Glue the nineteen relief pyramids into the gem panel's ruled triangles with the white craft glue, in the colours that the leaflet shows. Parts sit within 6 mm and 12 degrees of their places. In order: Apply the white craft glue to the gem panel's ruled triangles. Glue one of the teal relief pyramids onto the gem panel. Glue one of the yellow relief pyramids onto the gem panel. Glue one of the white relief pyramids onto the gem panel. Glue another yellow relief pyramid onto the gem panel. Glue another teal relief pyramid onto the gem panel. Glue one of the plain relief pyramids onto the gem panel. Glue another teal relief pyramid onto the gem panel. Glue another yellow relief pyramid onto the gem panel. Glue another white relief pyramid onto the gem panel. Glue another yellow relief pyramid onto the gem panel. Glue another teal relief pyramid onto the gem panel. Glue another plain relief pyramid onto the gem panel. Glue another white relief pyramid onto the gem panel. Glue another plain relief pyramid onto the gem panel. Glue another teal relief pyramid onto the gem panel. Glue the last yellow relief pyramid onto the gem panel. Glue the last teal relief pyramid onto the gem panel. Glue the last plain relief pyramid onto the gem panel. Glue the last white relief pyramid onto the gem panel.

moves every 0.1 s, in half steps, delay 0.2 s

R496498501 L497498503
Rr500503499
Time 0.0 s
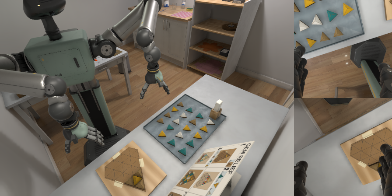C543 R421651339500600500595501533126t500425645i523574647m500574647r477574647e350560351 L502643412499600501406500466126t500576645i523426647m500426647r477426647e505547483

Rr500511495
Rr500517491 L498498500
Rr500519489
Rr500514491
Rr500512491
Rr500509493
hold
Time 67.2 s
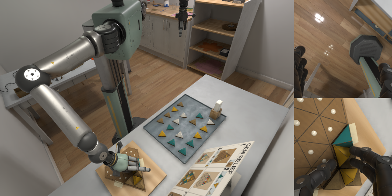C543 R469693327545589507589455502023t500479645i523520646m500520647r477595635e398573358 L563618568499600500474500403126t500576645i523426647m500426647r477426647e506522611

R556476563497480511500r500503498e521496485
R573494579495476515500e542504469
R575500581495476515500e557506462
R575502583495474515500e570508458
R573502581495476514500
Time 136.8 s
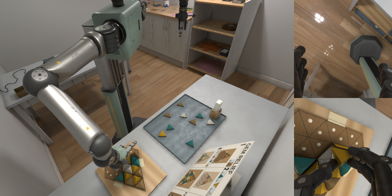C543 R458683335511591539538460583016t500482645i523517646m500515647r477589639e409572351 L562618569499600500474500403126t500576645i523426647m500426647r477426647e506522611

hold
R499498502
R499498502
R499502502
R499518502501504498500
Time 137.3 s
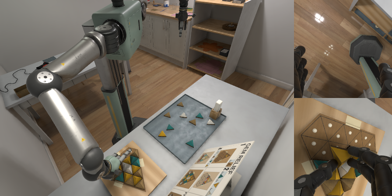C543 R453686329513591540540458582016t500482645i523517646m500515647r477589639e413572349 L563618568499600500474500403126t500576645i523426647m500426647r477426647e506522611

R497530503505506495500
R497528503503504495500
R497520503t500504499i500497499m500496499
R499510504t500501500i500499500m500499500
Rt500499500i500501500m500501500
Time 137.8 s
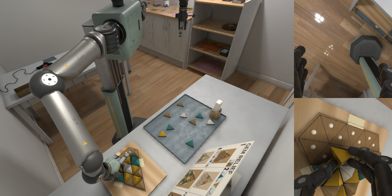C543 R453691329516589542541456580016t500482645i523517646m500515647r477589639e415573348 L563618568499600500474500403126t500576645i523426647m500426647r477426647e506522611

R499500502e505494497
Rt500499500i500501500m500501500e507492496
Rt500499500i500502500m500501500
Rt500498500i500502500m500502500
Ri500502500
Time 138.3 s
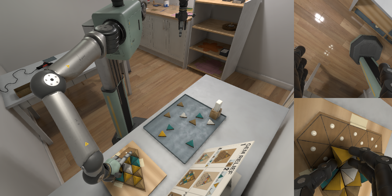C543 R453693329516590541541456580018t500481645i523519646m500517647r477589639e417573348 L562618569499600500474500403126t500576645i523426647m500426647r477426647e506522611

hold
Ri500499500
hold
R499496502t500499500
R499496504
Rm500502500r500505497
